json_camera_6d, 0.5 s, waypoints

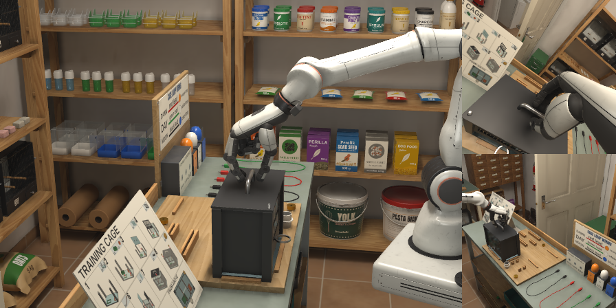R 51 52 1804, -1 95 32, -98 -7 17, 26, tips 21 43 176, 33 90 178, 9 90 177, -14 57 88, -31 56 80. Base. Camera 889, -1 -95 -32
{"arm": {"position": [0.051, 0.052, 1.804], "rotation": [-0.180, 0.309, -0.934, -0.984, -0.068, 0.167], "gripper": 0.026, "thumb": [0.021, 0.043, 0.176], "index": [0.033, 0.090, 0.178], "middle": [0.009, 0.090, 0.177], "ring": [-0.014, 0.057, 0.088], "little": [-0.031, 0.056, 0.080]}, "base": [0.000, 0.000, 0.000]}

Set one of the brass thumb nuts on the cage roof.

{"arm": {"position": [-0.005, 0.009, 1.836], "rotation": [-0.061, 0.318, -0.946, -0.998, -0.033, 0.054], "gripper": 0.034, "thumb": [0.021, 0.039, 0.177], "index": [0.033, 0.094, 0.179], "middle": [0.009, 0.093, 0.178], "ring": [-0.014, 0.057, 0.093], "little": [-0.030, 0.056, 0.084]}, "base": [0.000, 0.000, 0.000]}
